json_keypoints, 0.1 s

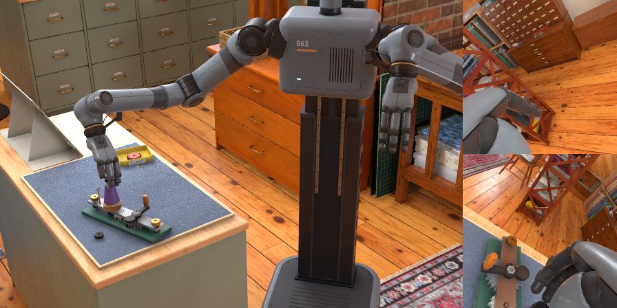R 442 -586 153, 0 0 -100, 75 66 0, 30, tips 17 22 124, 26 69 124, 6 69 125, -13 41 63. L 556 215 432, 0 1 -100, -100 1 0, 96, tips 17 13 122, 29 -106 123, 6 -107 125, -18 -107 121. Base. Camera 1976 254 1094, -85 -26 -45, -27 96 -3
{"right": {"points": [442.3, -586.4, 272.7, 422.9, -602.9, 152.8, 460.7, -569.6, 152.6], "thumb": [17.4, 21.8, 124.2], "index": [25.5, 68.8, 124.2], "middle": [5.6, 68.6, 124.7], "ring": [-13.2, 40.7, 63.5]}, "left": {"points": [556.2, 213.8, 551.8, 498.1, 215.4, 431.9, 614.1, 214.5, 431.7], "thumb": [16.9, 12.7, 122.0], "index": [29.1, -106.0, 123.5], "middle": [5.6, -106.9, 124.6], "ring": [-18.0, -107.0, 121.0]}, "base": [0.0, 0.0, 0.000]}

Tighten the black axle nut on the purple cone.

{"right": {"points": [444.3, -587.4, 273.2, 431.3, -597.9, 153.2, 456.6, -575.8, 153.2], "thumb": [16.6, 24.8, 123.2], "index": [25.5, 65.8, 124.2], "middle": [5.6, 63.6, 124.7], "ring": [-13.2, 40.7, 66.4]}, "left": {"points": [557.3, 213.5, 551.4, 499.0, 215.1, 431.6, 615.0, 214.2, 431.3]}, "base": [0.1, 0.0, 0.000]}
